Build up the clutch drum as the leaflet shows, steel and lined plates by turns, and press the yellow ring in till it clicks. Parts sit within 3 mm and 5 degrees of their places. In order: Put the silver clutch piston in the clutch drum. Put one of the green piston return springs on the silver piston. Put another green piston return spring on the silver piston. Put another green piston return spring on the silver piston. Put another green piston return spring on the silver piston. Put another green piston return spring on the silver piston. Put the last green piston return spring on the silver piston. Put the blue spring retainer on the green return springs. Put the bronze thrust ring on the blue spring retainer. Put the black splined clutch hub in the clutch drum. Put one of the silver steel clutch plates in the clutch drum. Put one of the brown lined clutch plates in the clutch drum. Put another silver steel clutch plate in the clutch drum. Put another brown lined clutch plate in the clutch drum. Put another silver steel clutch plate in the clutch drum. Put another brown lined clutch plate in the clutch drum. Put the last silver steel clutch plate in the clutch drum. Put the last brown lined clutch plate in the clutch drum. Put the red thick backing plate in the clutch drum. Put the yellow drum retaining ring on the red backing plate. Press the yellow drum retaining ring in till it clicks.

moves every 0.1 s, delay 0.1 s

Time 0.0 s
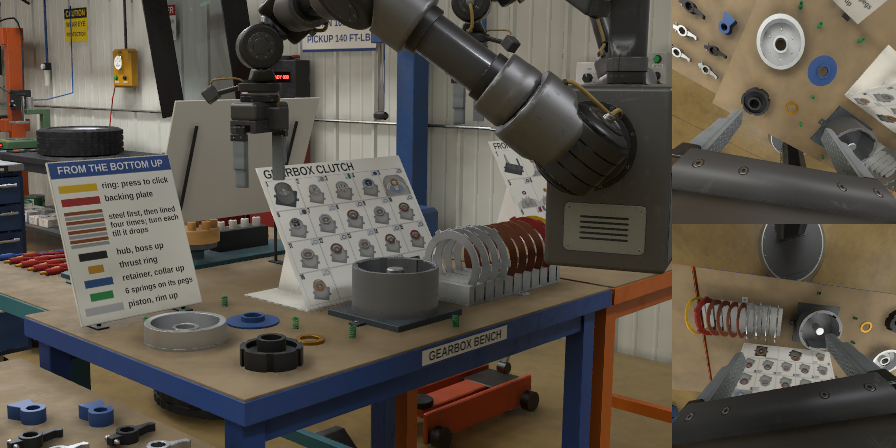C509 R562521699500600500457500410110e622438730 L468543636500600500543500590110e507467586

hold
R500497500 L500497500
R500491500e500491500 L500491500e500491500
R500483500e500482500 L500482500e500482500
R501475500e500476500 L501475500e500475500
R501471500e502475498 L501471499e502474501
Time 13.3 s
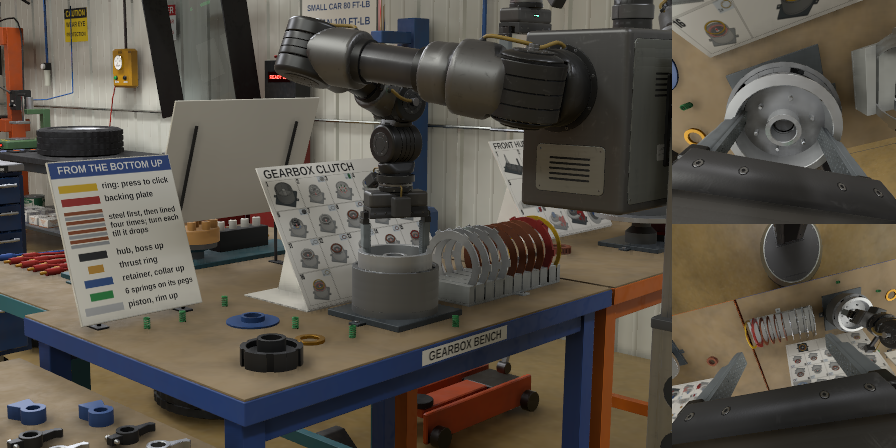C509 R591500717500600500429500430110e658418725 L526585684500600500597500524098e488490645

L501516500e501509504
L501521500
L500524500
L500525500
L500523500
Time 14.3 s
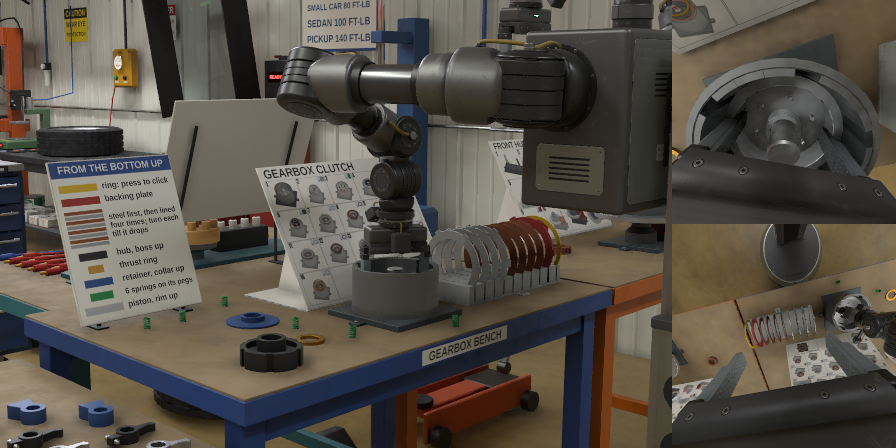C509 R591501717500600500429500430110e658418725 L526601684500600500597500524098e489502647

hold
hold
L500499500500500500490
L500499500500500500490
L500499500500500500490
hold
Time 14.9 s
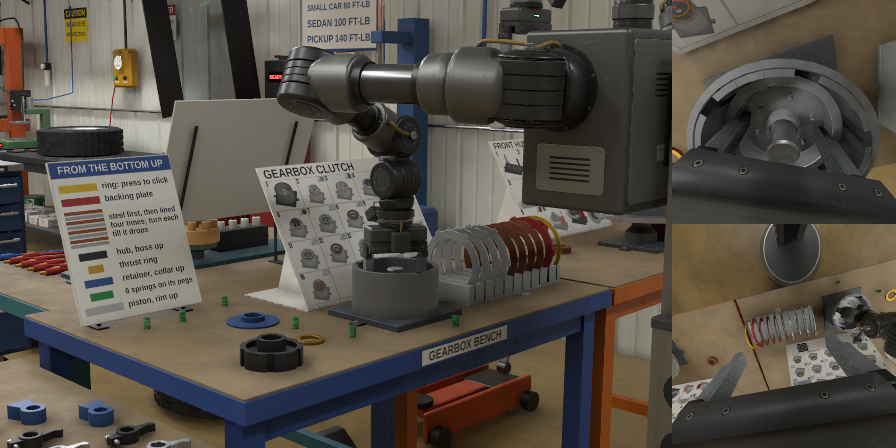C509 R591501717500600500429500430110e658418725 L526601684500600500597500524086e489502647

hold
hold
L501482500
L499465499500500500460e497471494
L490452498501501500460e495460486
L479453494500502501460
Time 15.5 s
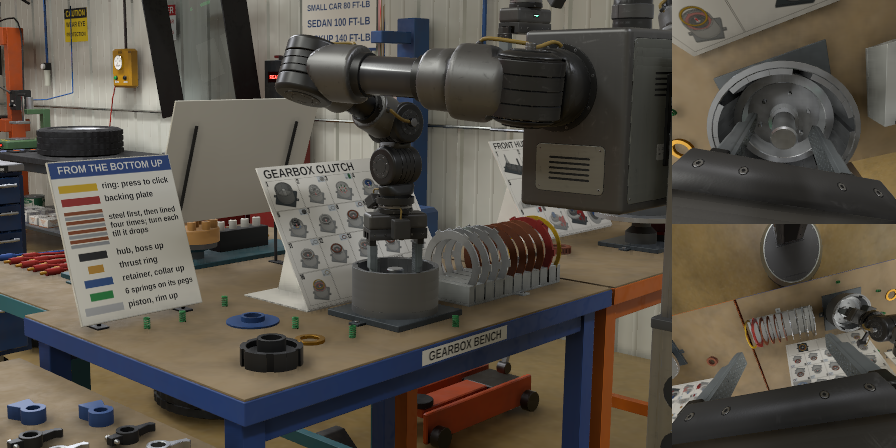C509 R590501717500600500429500430110e658417726 L526593684500600500597500524065e488497647

L462468490500507502470
L448485487500511503500
L439498486500512504500
L438501486500511504500e485498465
L438503485500510504500e487498466
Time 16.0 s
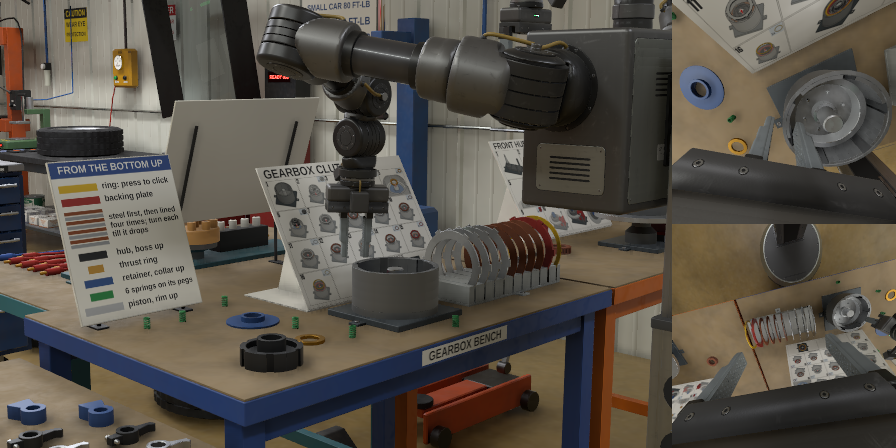C509 R590501717500600500429500430110e658418726 L501582678495600501600505508027e481486629

L439504485501510504500e489500468
L440506486501512504500e491502472
L438508486501514505500
L439510486501515505500
L439512486501515505500
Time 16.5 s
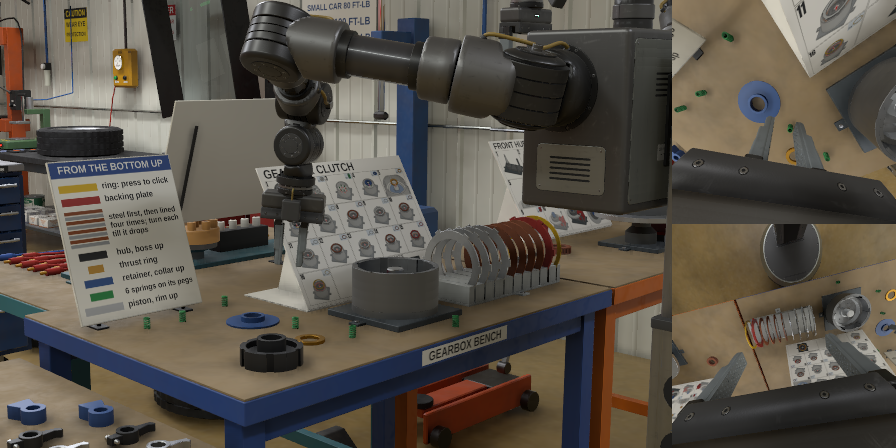C509 R591500717500600500429500430110e658418725 L474585672490599504599511490027e477487617

L440512486501514505500
L440512487501513505500e495516485
L440512487501512505500
L440513487501512505500
L440512487501512505500e498519498
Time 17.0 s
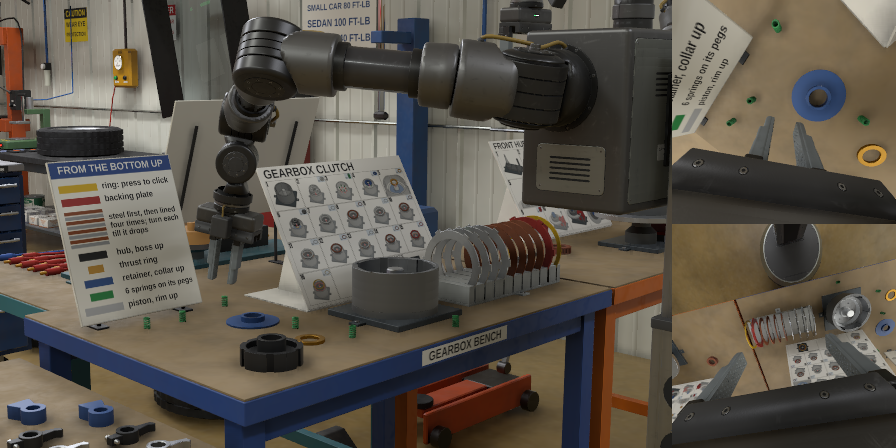C509 R591500717500600500429500430110e658418725 L445591665484598508593518468027e474493609

L441512487501513505500
L447512488501512504500
L456512492501511504500e501522509
L468518496
L479523500500503502500
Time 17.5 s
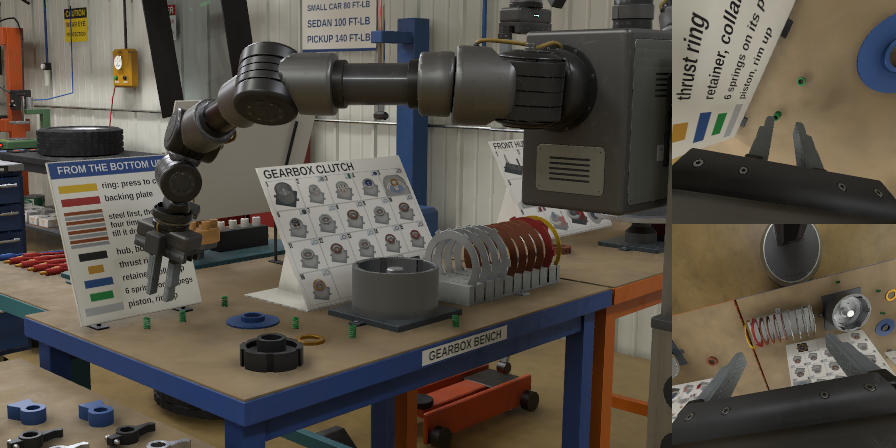C509 R590501717500600500429500430110e658418725 L418598658480597512584524450027e474505611

L489518503
hold
L500501501
hold
hold
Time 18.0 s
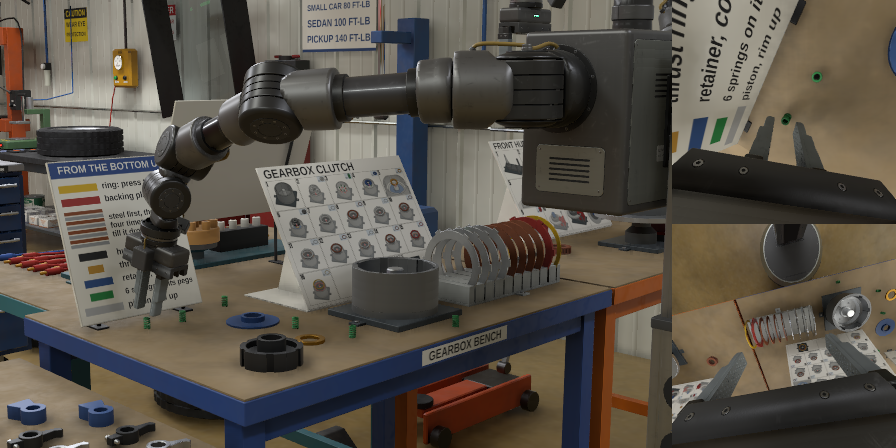C509 R591501717500600500429500430110e658418725 L415602659479597512583524450027e475509615

hold
hold
L500505501
L500511501
L499516501
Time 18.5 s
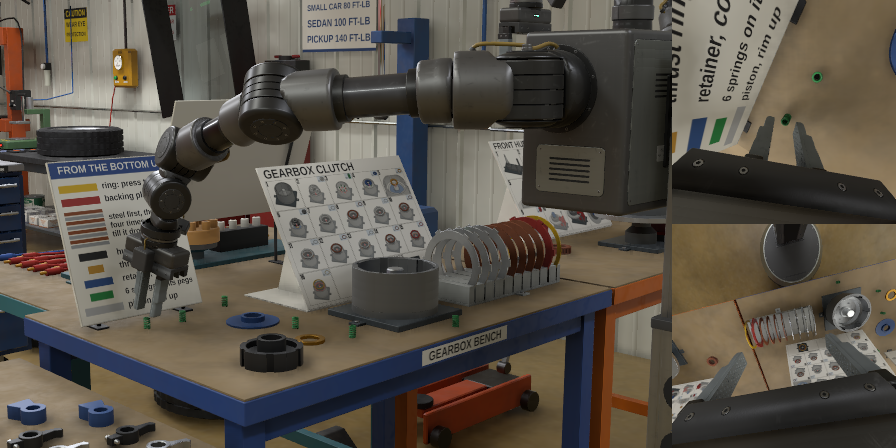C509 R591501717500600500429500430110e658418725 L415603659479597512583524450027e475510615

L498515501
L498510502
L499505500
hold
L500500500
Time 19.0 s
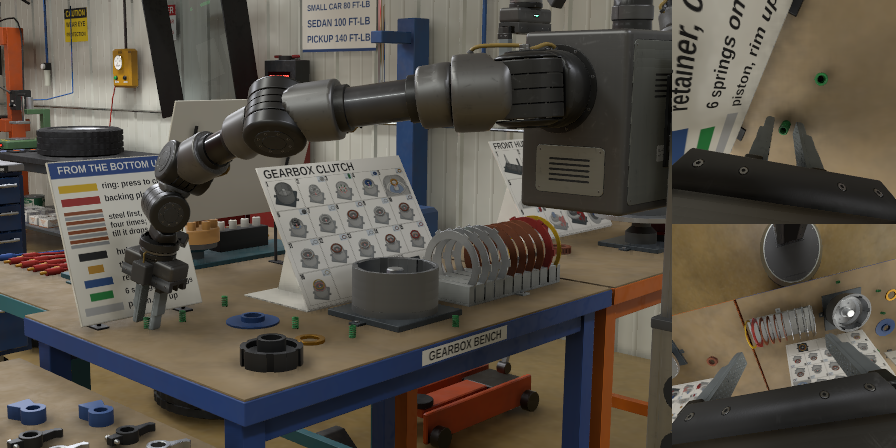C509 R590501717500600500429500430110e658418725 L414609659479597512583524450027e476515619

L500500500500500500472
hold
hold
hold
hold
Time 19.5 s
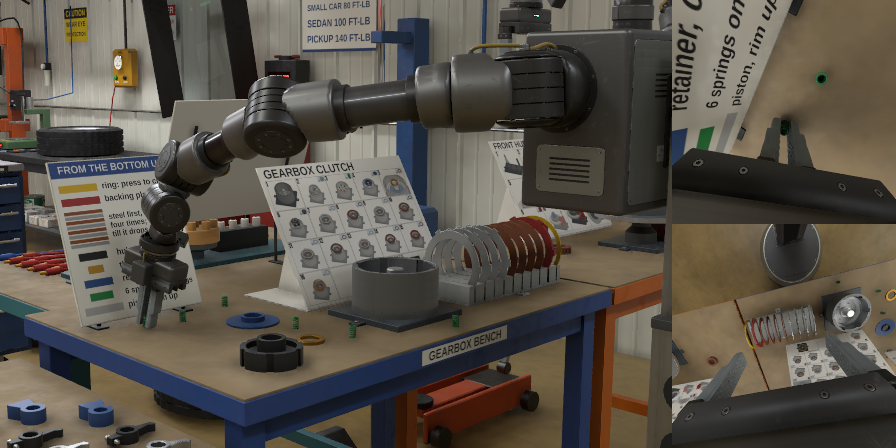C509 R590501717500600500429500430110e658418725 L414609659479597512583524450011e476515619

hold
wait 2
L502491499
L505481498
L511469497
L519466497
